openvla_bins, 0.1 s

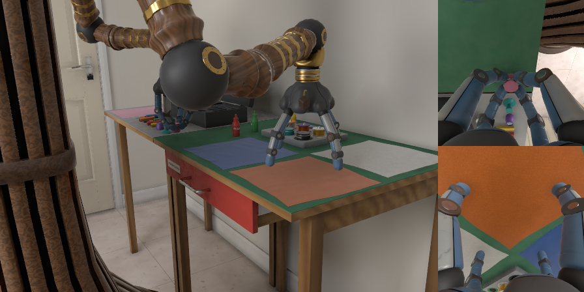R 220 16 974, 3 97 26, -48 -21 85, 195, tips 0 -110 179, 109 0 179, 0 109 179, -109 0 179. L -149 -75 1316, 4 97 26, -28 26 -92, 24, tips 0 21 179, 21 0 179, 0 -23 179, -23 0 179. Base. Camera 1134, -3 -97 -26

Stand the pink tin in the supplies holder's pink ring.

128 128 128 128 128 128 255 128 128 128 128 128 128 128 128 128 128 128 128 128 117 125 128 128 128 12 128 128 128 128 128 128 128 128 128 128 128 128 128 128 128
